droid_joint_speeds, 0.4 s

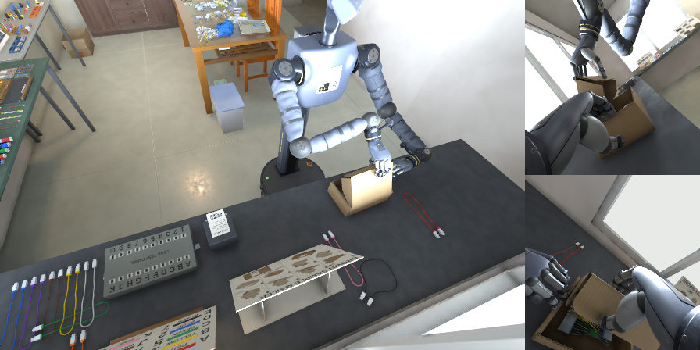R joints 55 8 -71 103 10 -99 72, 522 58 185, 18 0 -98, 98 0 18, 54, tips 14 9 125, 21 79 126, 4 77 125, -12 77 122, -27 80 109. L joints 26 28 -19 62 113 -86 -97, 509 163 70, 3 -68 -73, 0 73 -68, 40, tips 15 -20 125, 21 -74 125, 4 -76 125, -12 -75 122, -28 -77 109. Torso joints 729. Base. Camera 929 -693 1012, -55 25 -80, 39 92 2

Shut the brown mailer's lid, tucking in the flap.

[-0.20, 0.10, -0.47, 0.19, -0.70, 0.07, 0.39, 0.65, 0.003, 0.034, -0.003, 0.000, -0.012, 0.000, 0.000, 0.000, 0.000, 0.000, -0.010, 0.000, 0.000, -0.013, 0.000, 0.00, 0.00, 0.00, -0.01, 0.00, 0.00, -0.01, 0.74, 0.000, 0.000, 0.000, 0.000, 0.000, 0.000, -0.001, 0.000, -0.002, 0.000, 0.000, 0.000, 0.000, 0.000, 0.000, 0.002, 0.000, 0.000, 0.000]
